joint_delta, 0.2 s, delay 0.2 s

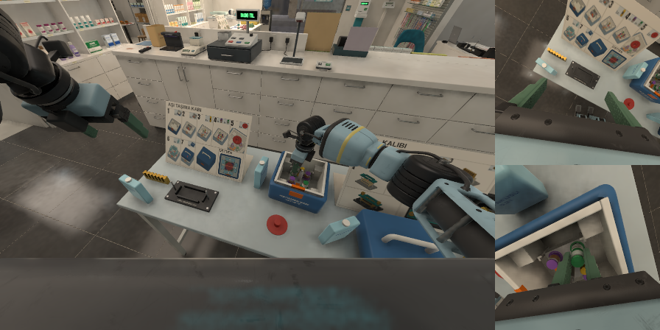R joints 79 26 -80 63 -106 81 -20, 571 -210 90, 3 2 -100, 83 -56 2, 23. L joints 96 64 -59 125 -95 102 57, 405 299 396, 42 0 -91, -1 -100 0, 110. Torso joints 516. Base. Head 0 47. Camera 93 0 621, 68 0 -73, 0 -100 0

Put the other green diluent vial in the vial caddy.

R492496497490496489496494 B500500500
